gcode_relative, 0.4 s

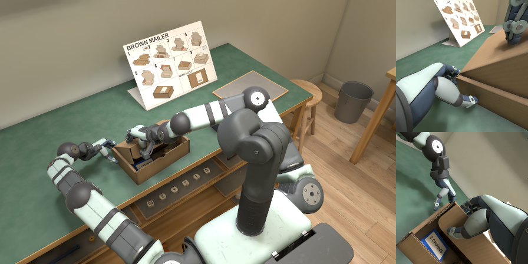R 555 82 935, 25 18 -95, 92 27 30, 50, tips 13 9 105, 18 72 105, 4 72 105, -10 72 102. L 639 135 845, -32 -57 -76, -87 49 0, 51, tips 13 -7 105, 18 -70 106, 4 -71 105, -10 -72 102. Base. Camera -204 327 1753, 60 -40 -70, -55 -84 1

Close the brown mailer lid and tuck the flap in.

T1 G91 G1 X-7.7 Y-1.2 Z-25.2 A-0.1 B0.5 C0.0 S39.0
T1 M100 (thumb) -0.2 -2.1 0.0
T2 G91 G1 X0.1 Y-0.3 Z0.3 A0.0 B0.0 C0.0 S49.1
T2 M100 (index) -0.4 -1.2 0.0
